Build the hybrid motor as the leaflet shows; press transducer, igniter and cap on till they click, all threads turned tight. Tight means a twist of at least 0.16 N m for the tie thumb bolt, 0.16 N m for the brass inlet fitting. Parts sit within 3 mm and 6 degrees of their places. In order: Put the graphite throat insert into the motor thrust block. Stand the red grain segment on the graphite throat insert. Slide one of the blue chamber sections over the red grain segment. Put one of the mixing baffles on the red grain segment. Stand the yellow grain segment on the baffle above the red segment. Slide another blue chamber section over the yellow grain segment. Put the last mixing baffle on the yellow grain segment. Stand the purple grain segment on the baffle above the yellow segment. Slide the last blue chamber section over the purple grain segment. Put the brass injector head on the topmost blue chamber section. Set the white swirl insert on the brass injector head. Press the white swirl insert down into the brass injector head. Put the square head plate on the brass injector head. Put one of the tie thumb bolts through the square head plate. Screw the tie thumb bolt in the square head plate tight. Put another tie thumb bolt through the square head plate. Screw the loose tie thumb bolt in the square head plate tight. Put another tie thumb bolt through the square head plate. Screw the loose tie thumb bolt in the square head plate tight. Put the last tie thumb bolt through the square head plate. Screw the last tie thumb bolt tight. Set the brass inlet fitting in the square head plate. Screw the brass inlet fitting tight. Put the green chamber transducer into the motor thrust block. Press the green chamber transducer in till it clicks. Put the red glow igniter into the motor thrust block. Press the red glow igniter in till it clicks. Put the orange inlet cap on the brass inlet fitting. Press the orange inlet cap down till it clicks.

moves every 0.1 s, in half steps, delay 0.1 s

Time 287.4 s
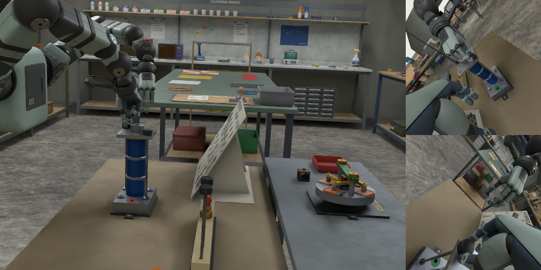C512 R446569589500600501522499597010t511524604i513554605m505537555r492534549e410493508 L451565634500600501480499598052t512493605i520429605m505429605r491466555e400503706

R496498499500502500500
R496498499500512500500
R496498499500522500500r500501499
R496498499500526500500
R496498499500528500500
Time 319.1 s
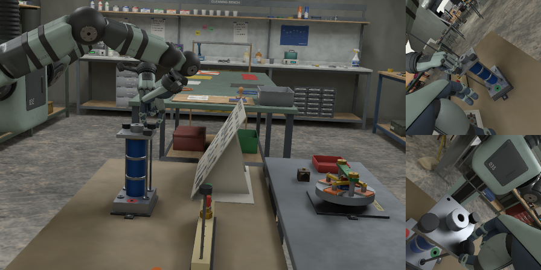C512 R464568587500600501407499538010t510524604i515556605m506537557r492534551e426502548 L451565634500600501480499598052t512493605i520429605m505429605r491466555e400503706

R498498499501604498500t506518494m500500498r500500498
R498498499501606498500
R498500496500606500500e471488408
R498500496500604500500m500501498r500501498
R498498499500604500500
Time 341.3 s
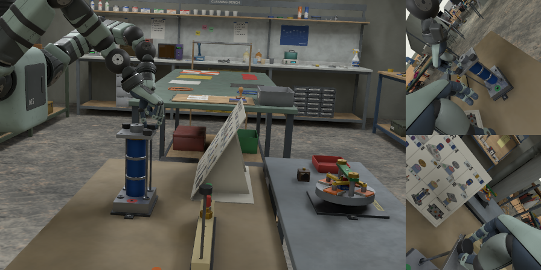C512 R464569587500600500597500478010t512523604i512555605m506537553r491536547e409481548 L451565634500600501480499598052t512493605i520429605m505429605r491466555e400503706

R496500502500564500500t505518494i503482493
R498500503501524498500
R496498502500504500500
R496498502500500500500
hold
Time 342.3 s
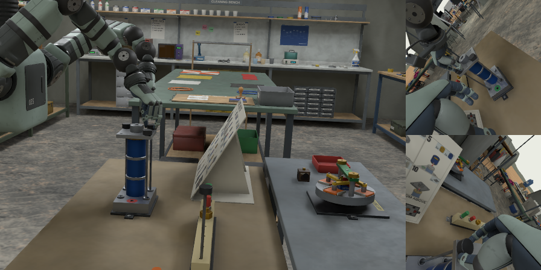C512 R463569587500600500578500438012t512523604i512557605m506537553r491536547e409484561 L451565634500600501480499598052t512493605i520429605m505429605r491466555e400503706

R497500498500396500500t500499500
R495498496500394500500t500497500i500502500
R497498498500394500500t500496500i500503501
R498500499500394500500t500497500e514534376
R498500499500392500500
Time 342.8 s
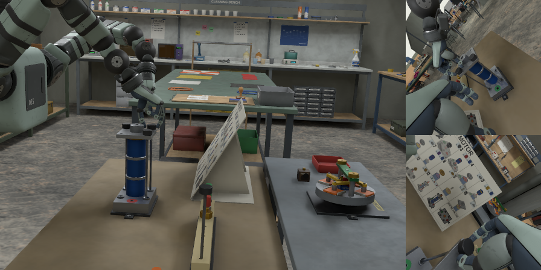C512 R463569587500600500598500521016t513520604i512560605m506537553r491536547e409481533 L451565634500600501480499598052t512493605i520429605m505429605r491466555e400504706

R498498499500392500500i500499500m500499504r500499504
R500500497498392499500m500500505
R498500499498392499500m500499505r500499504
R497498500500392500500m500500504r500499503
R497498500500392500500m500500504r501499504
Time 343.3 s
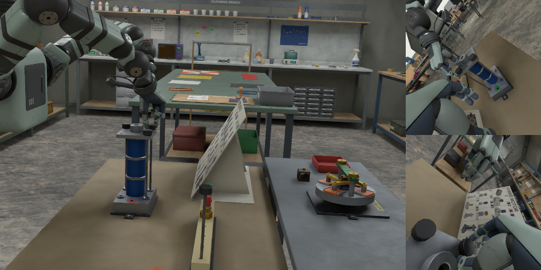C512 R464569587501600500538500593018t513518604i512560606m506537557r491535550e413491515 L451565634500600501480499598052t512493605i520429605m505429605r491466555e400503706

R498500499500394500500m500500502
R497500500500394500500m499500502r500500503
R496500499500392500500m499500502
R496498499500392500500r500500501
R496498499499394502500
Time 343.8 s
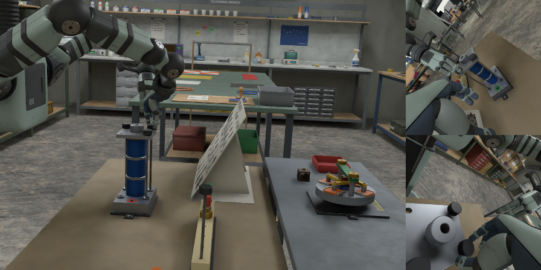C512 R464569587501600501452500588018t513518604i512560606m505536561r492534555e422497531 L451565634500600501480499598052t512493605i520429605m505429605r491466555e400503706

R496498499497394500500
R494500498498394499500
R495500496500394500500e499524591
R495498496500394500500
R496496499498402499500
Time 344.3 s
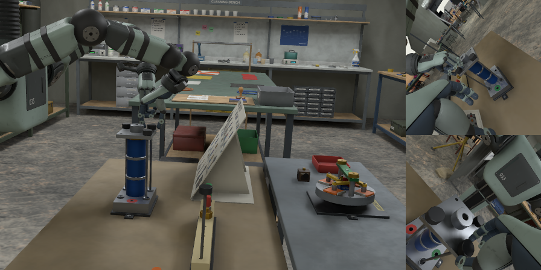C512 R464569588501600501400501509018t513518604i512560606m505536562r492534555e426503555 L451565634500600501480499598052t512493605i520429605m505429605r491466555e400503706

R497498498498438499500e495514539
R497500498499476502500
hold
R498500496
hold
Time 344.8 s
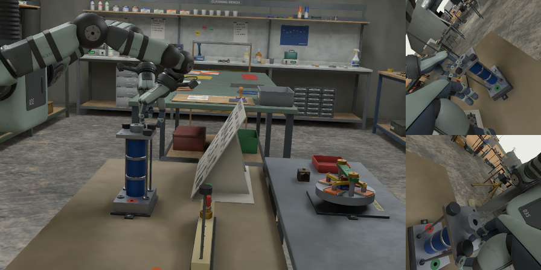C512 R464569587500600500412500453018t513518604i512560606m505536562r492534555e424505565 L451565634500600501480499598052t512493605i520429605m505429605r491466555e400503706

hold
R496498499501504498500t500503500i500495500
R498498499501508498500t500504500i501494500
R500498497501508498500t500504500i501494500
R497498498500506500500t500504500i500498499
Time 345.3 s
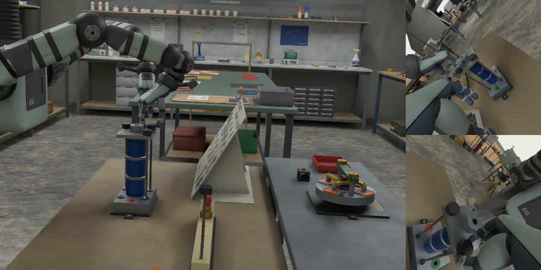C512 R463569588500600501411500455016t513520604i512559606m505536562r492534555e424504564 L451565634500600501480499598052t512493605i520429605m505429605r491466555e400504706

R497498498500508500500t500502500i500494499
R497500498500514500500t501510497i501487496m500500498r500500498
R497500498501546498500t502517495i503481494m500500497
R497500498501584498500t502519494i503479493r500500497
R498498496502602501500t502513497i502486496m500500497
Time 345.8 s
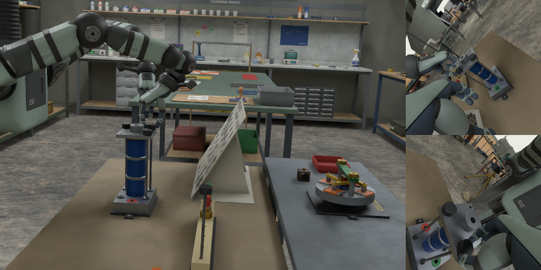C512 R463569588501600501404501472011t512522604i513555605m505536561r492534554e425504561 L451565635500600501480499598052t512493605i520429605m505429605r491466555e400504706

R498498496502606501500t502507498i501491498r500500498
R498498496502606501500t503510498i502490497m500500497r500500498
R498498496500606500500t503512497i502487496r500500498
R498498496500606500500t504514496i503485495m500500497r500500498
R497498498501604498500t504516495i503483494r500500498
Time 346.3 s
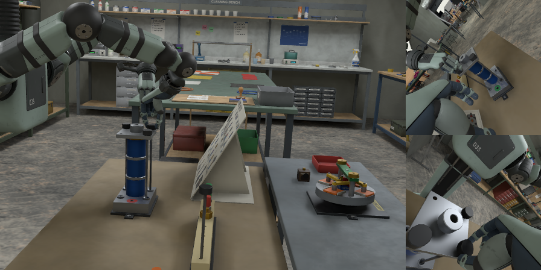C512 R464569588500600501422500563011t511522604i513555605m505536557r492534551e425499539 L451565634500600501480499598052t512493605i520429605m505429605r491466555e400504706

R497498498501604498500t504518494i503481493m500500498r500500498e470486410
R495498496501606498500t504519494m500501498r500501498
R495498496501606498500t505519494
R495498496502606501500
R494500498502606501500
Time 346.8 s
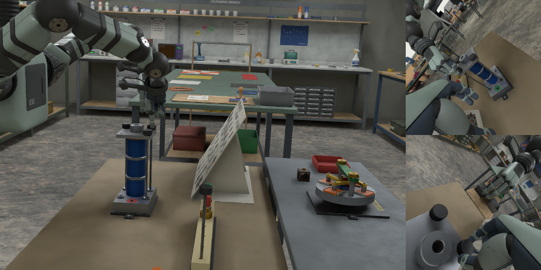C512 R464569588501600500507500600011t511523604i513555605m505537553r492535548e416494517 L451565634499600501480499598052t512493605i520429605m505429605r491466555e400504706

R494500498500606500500r500501499
R493498499500604500500
R493498499500604500500
R494500501500606500500e496462599
R494500501498606499500
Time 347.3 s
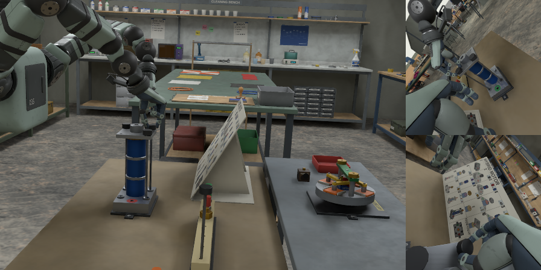C512 R464569587500600501586500552011t512523604i513555605m505537553r492536547e410485523 L451565634499600501480499598052t512493605i520429605m505429605r491466555e400504706

R494500501498606499500
R496500502500606500500
R496498502500606500500
R496498502500600500500
R496500502500564500500
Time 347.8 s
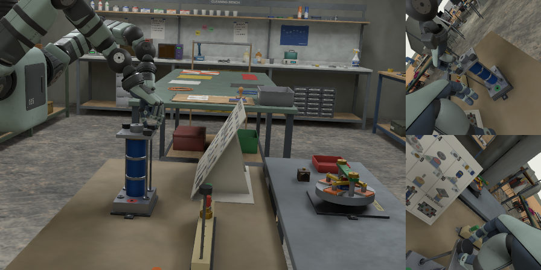C512 R464569587500600501595500468011t512523604i513555605m505537553r492536547e409482554 L451565634500600501480499598052t512493605i520429605m505429605r491466555e400503706

R496500502500524500500
R496498502500504500500
hold
Rt503513496i502485495
R496500502500496500500t501505499i501495499
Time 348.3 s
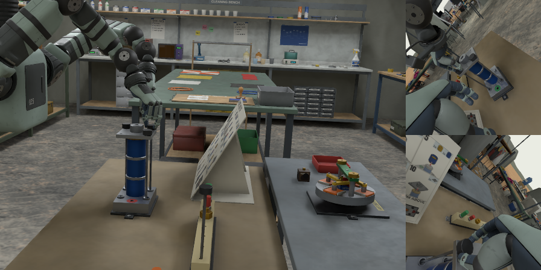C512 R463569587500600501576500435011t512523604i513555605m505537553r492536547e410484562 L451565634500600501480499598052t512493605i520429605m505429605r491466555e400503706

R496500502500486500500t500499500i500501500
R497498500500454500500e502488456
R497500498500420500500t500499500
R498500496500404500500t500498500i500499500
R495500496500402500500t500497500i501501500
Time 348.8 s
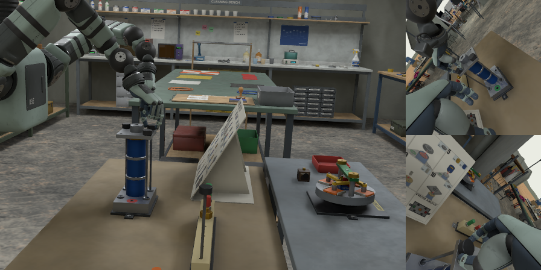C512 R463569588500600500589500454013t512522604i512558606m505537553r492536547e409482553 L451565635500600501480499598052t512493605i520429605m505429605r491466555e400503706

R496498499500400500500t500496500i501503500
R498498499500400500500t500497500i501502499e510528381
R498500499500400500500
R500500497500400500500m500500502r500499502
R500498497498400499500m500500505r500499504
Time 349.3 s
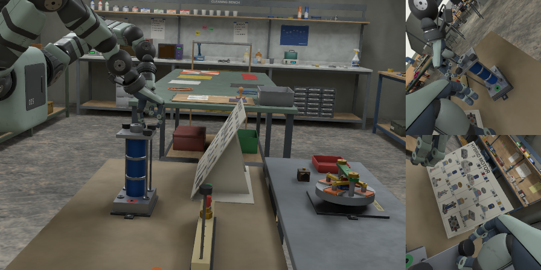C512 R463569588500600501591500541018t512518604i513560605m505537553r492536547e410485524 L451565634500600501480499598052t512493605i520429605m505429605r491466555e400504706

R497498498498400499500r500499504
R498500499500400500500m500499503r500499503
R498500499500400500500m500499502r500499503
R497500500500400500500m500499503r500499503
R497500500500400500500i499500501m500500503r500500503
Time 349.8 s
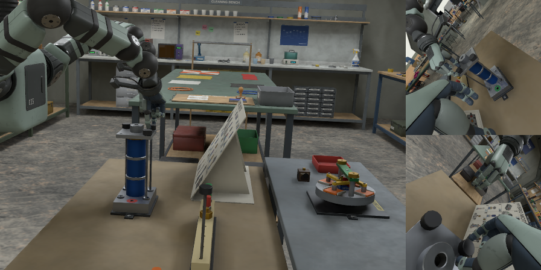C512 R464569587500600501515499599018t512518604i513561605m505537558r492534552e415493517 L451565634500600501480499598052t512493605i520429605m505429605r491466555e400504706

R497498500500400500500m500500503
R496498499500406500500r500500502
R496498499500440500500i500499500
hold
hold
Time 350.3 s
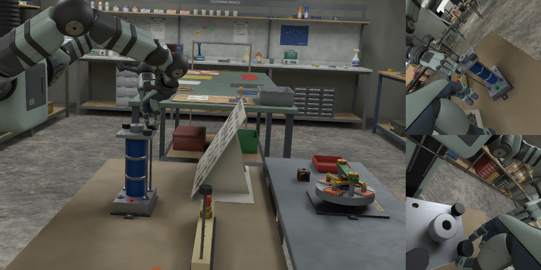C512 R464569588500600501439499579018t512518604i512561606m505536562r492534555e423497532 L451565635500600501480499598052t512493605i520429605m505429605r491466555e400503706

hold
hold
hold
R498500499
R498500499
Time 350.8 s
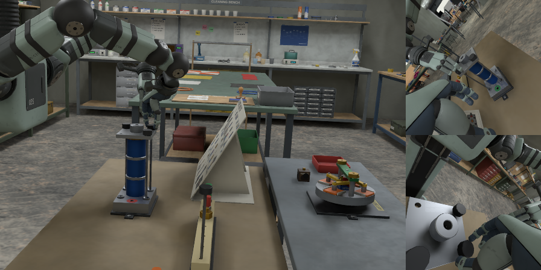C512 R464569587500600501439499579018t512518604i513561606m505536562r492534555e423497532 L451565634500600501480499598052t512493605i520429605m505429605r491466555e400503706

hold
hold
R498498496500502500500t500501501i500497500
R500498497500506500500t500504501i500494500
R498500499500508500500i500494500
R497500498500508500500t500506500i500493500
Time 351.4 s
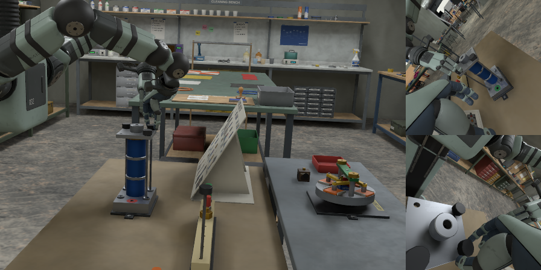C512 R464569587500600501440499580016t512519605i513559606m505536562r492534555e423497532 L451565634500600501480499598052t512493605i520429605m505429605r491466555e400504706

R498498496500508500500t500506500i500499500
R498498496501514498500t501507498i501491497
R498500499501548498500t502519493i503478491m500501498r500500498
R498500499500586500500t504530486i506467484m500500497e475492432
R498498496500606500500t504534484i507467483r500500497
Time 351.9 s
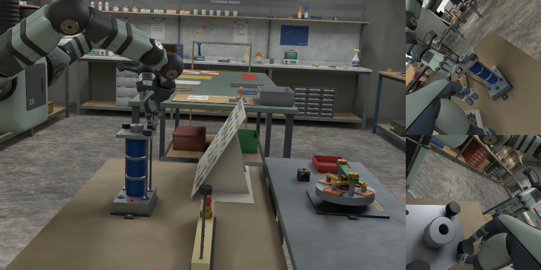C512 R464569588500600501464499593011t512523604i512555605m505537561r492534555e421496527 L451565634500600501480499598052t512493605i520429605m505429605r491466555e400504706

R498498496500602500500m500500497
R498496496501564498500t505532485r500500498
R498496496501524498500m500500497r500500498
Rr500500498
hold
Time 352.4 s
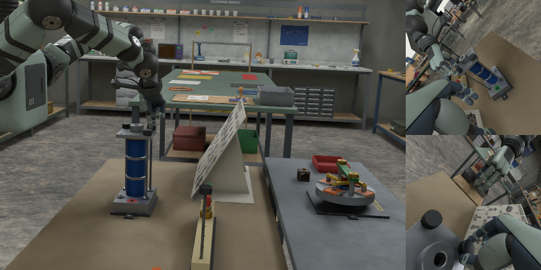C512 R464569588501600501522499598009t510524604i513555605m505537557r492534552e414493515 L451565635500600501480499598052t512493605i520429605m505429605r491466555e400504706

R500496497500502500500t508532485m500500498r500500498
R500498497500512500500
R498498496498520499500
R498498496498526499500t508532485m500501498r500501498
R500498497500528500500
